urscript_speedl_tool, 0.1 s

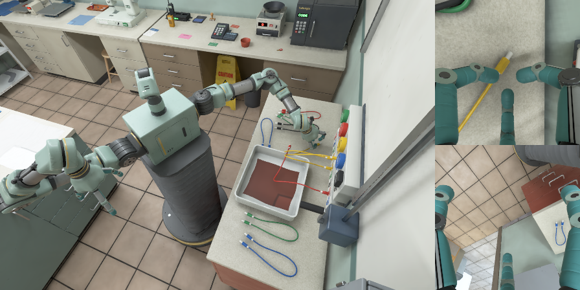R -443 691 345, 0 100 0, 100 0 10, 142, tips 0 -82 147, 71 41 147, -71 41 147. L 488 1089 821, 57 82 5, 82 -57 9, 26, tips 0 21 133, 18 -11 133, -18 -10 132. Base. Camera 1132, -6 79 61, 100 8 0

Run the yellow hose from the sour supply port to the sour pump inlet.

speedl(in_tool([0.000, 0.000, 0.000, 0.00, 0.00, 0.00]), a=5) # right
rq_move(0) # right
set_thumb([0.000, 0.000, 0.000]) # right
set_index([0.000, 0.000, 0.000]) # right
set_middle([0.000, 0.000, 0.000]) # right
speedl(in_tool([0.000, 0.000, 0.000, 0.00, 0.00, 0.00]), a=5) # left
rq_move(208) # left
set_thumb([0.000, 0.000, 0.000]) # left
set_index([0.000, 0.000, 0.000]) # left
set_middle([0.000, 0.000, 0.000]) # left
set_base([0.000, 0.000, 0.00])
